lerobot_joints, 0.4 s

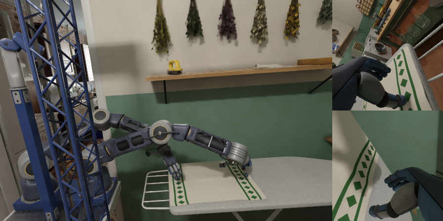R joints 92 65 -14 50 72 56 -117, 229 -874 947, 7 -37 -93, 91 -35 20, 54, tips 12 6 105, 17 72 105, 4 73 105, -10 73 102. L joints -49 65 52 71 2 41 -92, 235 -513 940, -10 -24 -96, 92 36 -19, 55, tips 12 -6 105, 18 -72 105, 3 -73 106, -10 -73 102. Torso joints 534. Camera -562 -507 1470, 97 1 -24, -1 -100 -7
{"right_j1.pos": 92.1, "right_j2.pos": 64.6, "right_j3.pos": -14.1, "right_j4.pos": 49.5, "right_j5.pos": 72.3, "right_j6.pos": 55.8, "right_j7.pos": -117.1, "right_grip.pos": 67, "right_thumb_x.pos": 12.1, "right_thumb_y.pos": 6.0, "right_thumb_z.pos": 104.7, "right_index_x.pos": 17.4, "right_index_y.pos": 72.4, "right_index_z.pos": 105.2, "right_middle_x.pos": 3.7, "right_middle_y.pos": 72.9, "right_middle_z.pos": 105.1, "right_ring_x.pos": -10.3, "right_ring_y.pos": 72.9, "right_ring_z.pos": 102.0, "left_j1.pos": -49.3, "left_j2.pos": 64.5, "left_j3.pos": 51.8, "left_j4.pos": 71.3, "left_j5.pos": 2.5, "left_j6.pos": 40.7, "left_j7.pos": -91.8, "left_grip.pos": 68, "left_thumb_x.pos": 12.5, "left_thumb_y.pos": -5.6, "left_thumb_z.pos": 104.6, "left_index_x.pos": 17.6, "left_index_y.pos": -72.4, "left_index_z.pos": 105.1, "left_middle_x.pos": 3.3, "left_middle_y.pos": -72.9, "left_middle_z.pos": 105.5, "left_ring_x.pos": -10.5, "left_ring_y.pos": -72.9, "left_ring_z.pos": 101.9, "t1.pos": 533.8}

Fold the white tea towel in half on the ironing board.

{"right_j1.pos": 87.5, "right_j2.pos": 66.2, "right_j3.pos": -16.7, "right_j4.pos": 46.0, "right_j5.pos": 66.4, "right_j6.pos": 55.5, "right_j7.pos": -119.5, "right_grip.pos": 67, "right_thumb_x.pos": 12.2, "right_thumb_y.pos": 5.8, "right_thumb_z.pos": 104.7, "right_index_x.pos": 17.3, "right_index_y.pos": 72.6, "right_index_z.pos": 105.1, "right_middle_x.pos": 3.7, "right_middle_y.pos": 73.1, "right_middle_z.pos": 105.1, "right_ring_x.pos": -10.3, "right_ring_y.pos": 73.1, "right_ring_z.pos": 102.0, "left_j1.pos": -52.6, "left_j2.pos": 65.4, "left_j3.pos": 48.7, "left_j4.pos": 63.4, "left_j5.pos": -3.1, "left_j6.pos": 49.8, "left_j7.pos": -96.2, "left_grip.pos": 67, "left_thumb_x.pos": 12.8, "left_thumb_y.pos": -5.2, "left_thumb_z.pos": 104.6, "left_index_x.pos": 17.6, "left_index_y.pos": -72.6, "left_index_z.pos": 105.1, "left_middle_x.pos": 3.4, "left_middle_y.pos": -72.5, "left_middle_z.pos": 104.7, "left_ring_x.pos": -10.4, "left_ring_y.pos": -73.1, "left_ring_z.pos": 101.9, "t1.pos": 533.8}
